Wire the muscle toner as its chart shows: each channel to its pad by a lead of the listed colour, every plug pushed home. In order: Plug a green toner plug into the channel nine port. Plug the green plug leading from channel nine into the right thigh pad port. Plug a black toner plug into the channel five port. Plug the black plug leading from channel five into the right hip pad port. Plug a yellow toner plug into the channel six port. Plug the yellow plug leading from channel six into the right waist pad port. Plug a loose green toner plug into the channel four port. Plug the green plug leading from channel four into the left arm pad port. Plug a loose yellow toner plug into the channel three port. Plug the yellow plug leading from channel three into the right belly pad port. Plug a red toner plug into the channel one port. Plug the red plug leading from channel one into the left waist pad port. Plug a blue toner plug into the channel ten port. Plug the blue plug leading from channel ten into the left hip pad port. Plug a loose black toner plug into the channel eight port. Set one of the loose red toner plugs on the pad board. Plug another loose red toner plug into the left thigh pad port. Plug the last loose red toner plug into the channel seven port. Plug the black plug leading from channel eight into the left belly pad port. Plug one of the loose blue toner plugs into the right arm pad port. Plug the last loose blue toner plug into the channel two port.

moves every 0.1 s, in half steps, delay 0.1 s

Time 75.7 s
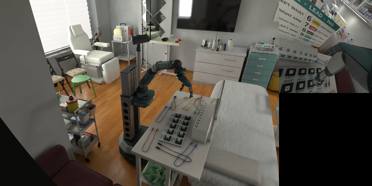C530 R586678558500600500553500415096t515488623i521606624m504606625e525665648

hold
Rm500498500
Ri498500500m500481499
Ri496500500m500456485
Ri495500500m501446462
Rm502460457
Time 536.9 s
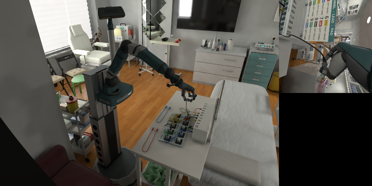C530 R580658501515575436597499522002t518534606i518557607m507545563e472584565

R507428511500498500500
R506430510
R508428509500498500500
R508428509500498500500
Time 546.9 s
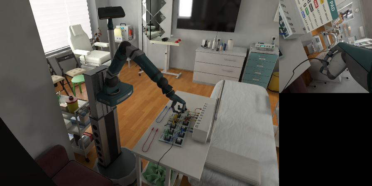C530 R563684491497593462598496482001t518534606i519557608m507545563e476590555

R548574484507504500500t501513493
R548574484507504500500t501514493i499487492
R547574483507504500500
R545576482507506500500
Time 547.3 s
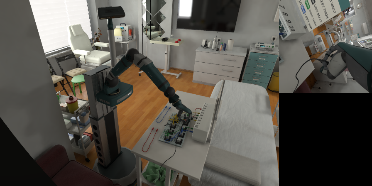C530 R573700487495595468598497478001t518535607i521557608m507545563e488602548

R540576479507506500500
R535576479505508499500
R526576478506508497500
R520576477507510500500
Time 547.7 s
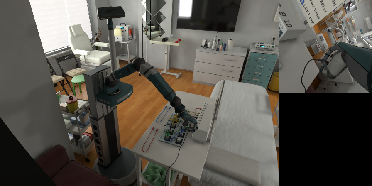C530 R581717483494596474596499473001t518535607i521557609m507545563e497616541

R517576475507510500500
R515576474507510500500
R512574472506510497500
R509572473506512497500
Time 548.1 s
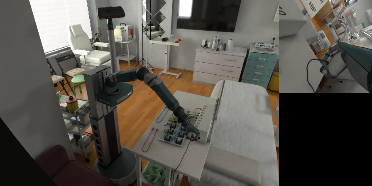C530 R585733478492598480594501466001t518535607i521557609m507545563e502632536

R502570473506512497500
R494566471506512497500
R485562470506514497500t502512493i500488492
R480556470505514496500t502513493
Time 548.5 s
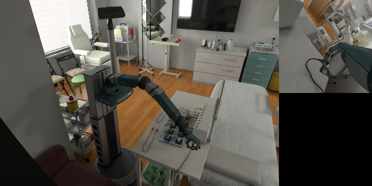C530 R585748472492599486590501457001t518535607i521557609m507545563e503646532

R478554471505514496500t502509495i500491494
R477552473503514495500t501506496i500494496
R477548475503512495500
R479544481502510497500
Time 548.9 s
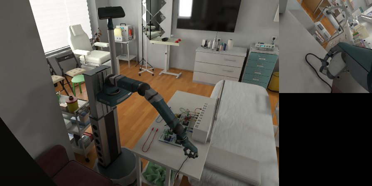C530 R580760466494599490585500448001t519535607i519556608m507545563e502656528

R485540487t501507497i501494497
R490532490500502500500
R495518493
hold
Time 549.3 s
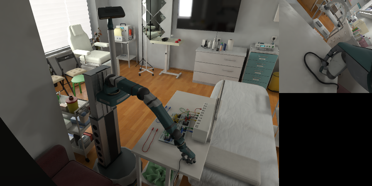C530 R577767463494599492584500445001t519535606i518557608m507545563e501662527

Rt500508496i501493496
Rt500509496i502492496
Rt500510495i502490495
Rt500512494i502489494
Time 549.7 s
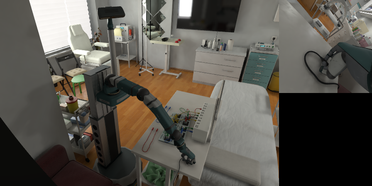C530 R577767463494599491584500445001t519535606i519556608m507545563e501662527

Rt501513494i502488493
Rt501513493
hold
hold
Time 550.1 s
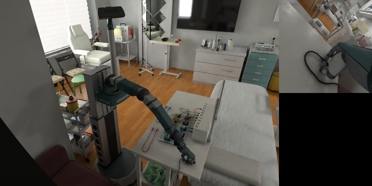C530 R577767463494599491584500445001t519535606i519556608m507545563e501662527

hold
hold
hold
hold
hold
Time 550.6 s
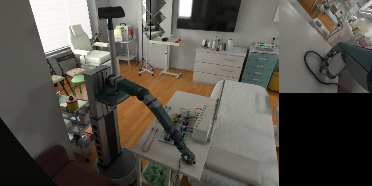C530 R577767463494599491584500445001t519535606i519556608m507545563e501662527

hold
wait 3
R498506499t500510495i502490495
R498508499t499508496i501492496
R498510499t499506497i501494497
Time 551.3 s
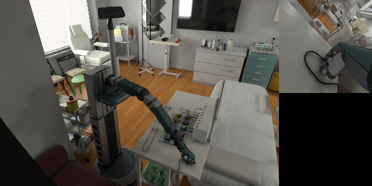C530 R577767463494599491583500445001t519535606i519556608m507545563e501662527

Rt499505498i501495497
Ri501496498
Rt499504499
R499508502i500497499m500500501
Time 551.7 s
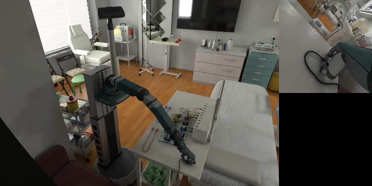C530 R577767463494599491583500445001t518535606i519557607m507545563e501662527

Rt499503499m500500502
Rm500499502
Rt500504499i501496498m500499503
Rt500508497i502492496
Rt500512495i502488494m500500501
Rt500513494i502488493m500501498
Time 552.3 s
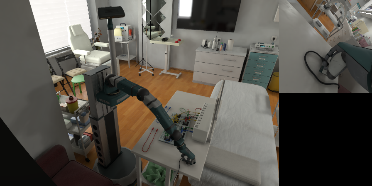C530 R577767463495599491583500445000t518535606i521556607m507544566e501662527

Ri500488493
Rm500501498
Rt503512495m500500498
hold
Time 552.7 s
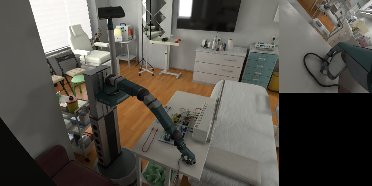C530 R578767463495599491584500445000t516535605i519556608m507545564e501662527

hold
hold
hold
hold
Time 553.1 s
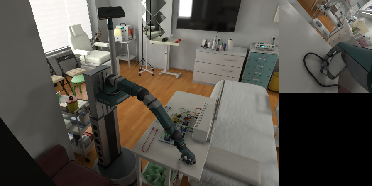C530 R577767463495599491584500445000t517535606i519556608m507545563e501662527

hold
hold
hold
Rt502510495i502490494
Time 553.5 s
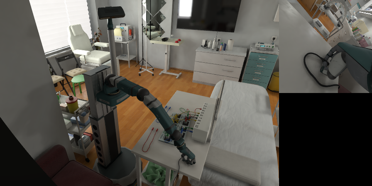C530 R577767463495599491584500445000t517535606i519556608m507545563e501662527

Rt501504498i501496498
Rt500499500i500501500
Rt500497501i499503500
Rt500496500i499503500
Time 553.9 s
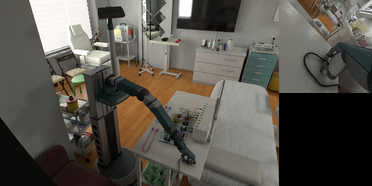C530 R577767463494599491584500445002t517534605i519558607m507545563e501662527

Rt500497500
Rt501501500i500500501m500499511
Rt501507499i501496499m500499510
Rt502512496i502491496m500500504
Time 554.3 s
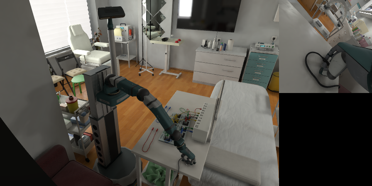C530 R577768463495599491584500445002t518533606i519558606m507543571e501663527

Rt502512495i502490495m500500497
Rt501511495
Ri501490495m500500497
Rm500500497
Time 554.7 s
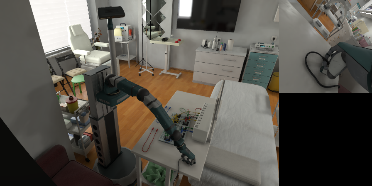C530 R577768463495599491583500445000t518536605i520557606m507543568e501663527

Rm500500497
hold
Rm500501498
hold
R497502501
R495484504498496503500
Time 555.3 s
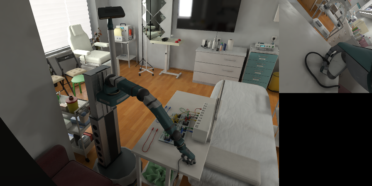C530 R577768463494599491583500445000t517536606i520557606m507544564e501662527

R496460507495492504500
R496438507493488505500t502509495i500490495m500501499
R495430509494488506500t502506497i500493497
R492424509494488506500
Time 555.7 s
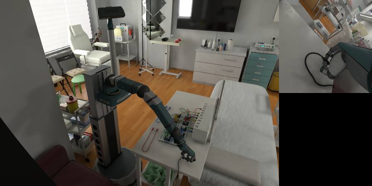C530 R576759464492599487587500451000t518536606i519557607m507545563e501650528

R489418512492486507500
R485410514490484506500t501508496
R484404516489486503500t501509496i501492496
R482400515489486503500t501510495i501490495
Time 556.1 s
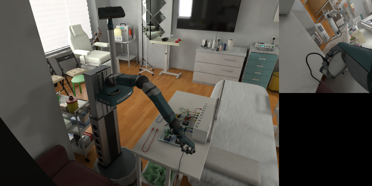C530 R574740467491597479592500460001t518535606i519557607m507545563e498631531

R482400515489486503500t501511494i502489494
R481400517488486505500
R481400517488486505500
R481402517489488503500
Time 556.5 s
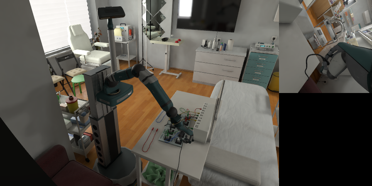C530 R570719470492595469595498470001t518535606i520556607m507545563e491613537

R481404517489488503500
R481406517491488504500
R483408518491490504500
R482412520490492501500
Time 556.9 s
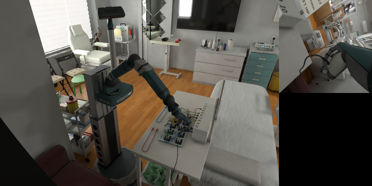C530 R566698473493592461598498478000t517535606i521556607m507545563e483599545

R480414518491492499500t502510495i500491495
R480416518493492500500t502508496i500493496
R482418519493494500500t502507497
R482420519494494499500t501505498i500495498
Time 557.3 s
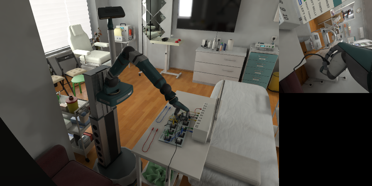C530 R562680477496589454599497484001t518535606i520557607m507545563e474589553

R479422520494494499500
R479422520494494499500t501505498i500496498
R481422521494494499500
R482422519494496499500
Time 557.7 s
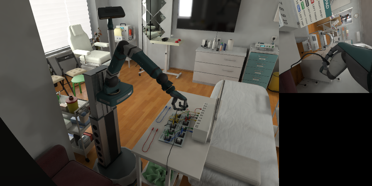C530 R558663482499586449599495489001t518535606i519557607m507545563e465583561

R480424518494496499500
R480428523494494499500
R479434529494494499500
R477446533496496500500t501506497i501494497
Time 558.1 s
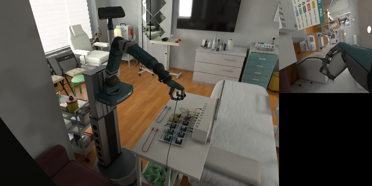C530 R554647487502583445599493493001t518535606i519556607m507546563e456578568

R475458536498496499500i500496498
R476470537498496499500t499503499i500498500
R476478537498496499500t499504499i500497500
R477482535t499503499i500498500
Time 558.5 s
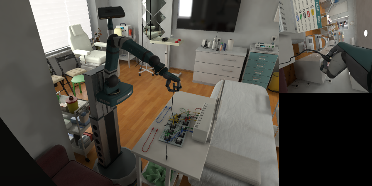C530 R549639494505582442600492496000t519540604i519552605m507546563e448576575

R477484535500498500500t500503499i500497499
R479488532500498500500
R485490526500498500500t500504499
R492494514
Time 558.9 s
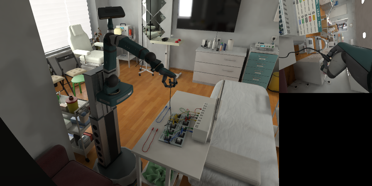C530 R544635501506581442600491498000t518540605i519552606m507546563e441575580

hold
R500500500i501496499
hold
hold
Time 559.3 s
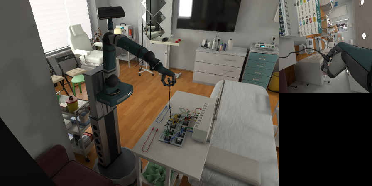C530 R543635502506581442600491499000t518541605i520552607m507546563e441575580

Rt500505498i500496498
hold
hold
Ri501495498
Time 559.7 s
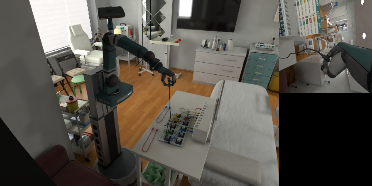C530 R543635503506582442600491499000t517541606i519551607m507546563e441575580

hold
Rt501505497
Rt501506497
hold
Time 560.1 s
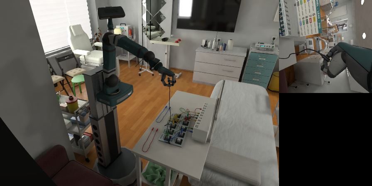C530 R543635503506582442600491499000t518541606i519551607m507546563e441575580

hold
hold
Ri501495497
hold
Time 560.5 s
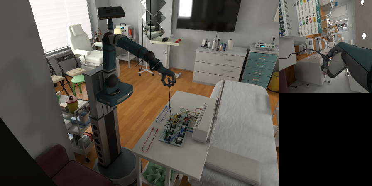C530 R543635503506582442600491499000t518541606i519551607m507546563e441575580

hold
hold
hold
hold
hold
